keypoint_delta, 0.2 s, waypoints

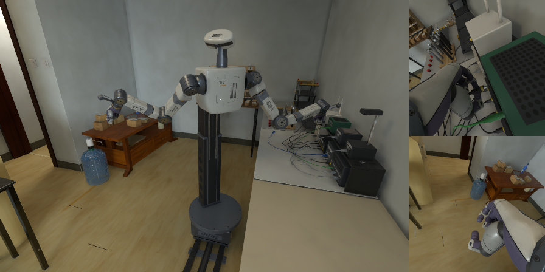R -621 433 1251, -28 94 -18, -54 0 84, 11, tips 17 28 106, 17 66 108, 7 43 74, -10 40 66, -21 39 59. L 898 540 1467, 24 97 -6, -25 1 -97, 0, tips 18 -36 106, 19 -56 108, 6 -46 62, -10 -44 55, -23 -43 50. Base. Camera 719, 0 39 92, 100 1 0

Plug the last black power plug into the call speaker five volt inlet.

R500500500502500496498500504t500500500i500500500m500500500r500500500l500500500 L509499500490502498491502498t501486492i502515490m500500500r500500500l500500500 B500500500
